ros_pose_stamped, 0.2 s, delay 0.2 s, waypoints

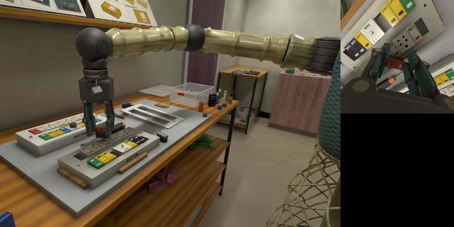R 888 -196 884, -1 0 -100, 97 -22 -1, 41. Base. Camera 841 389 1138, -26 -91 -34, -97 25 5
pose: {position: {x: 0.8883, y: -0.1958, z: 0.8841}, orientation: {x: -0.782, y: -0.623, z: 0.004, w: 0.001}}
gripper: {position: 0.0406}
base: {forward: 0.0000, left: 0.0000, turn_left: 0.000}

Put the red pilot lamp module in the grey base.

pose: {position: {x: 0.9434, y: -0.1325, z: 0.8840}, orientation: {x: -0.901, y: -0.434, z: 0.002, w: 0.000}}
gripper: {position: 0.0316}
base: {forward: 0.0002, left: 0.0000, turn_left: 0.001}
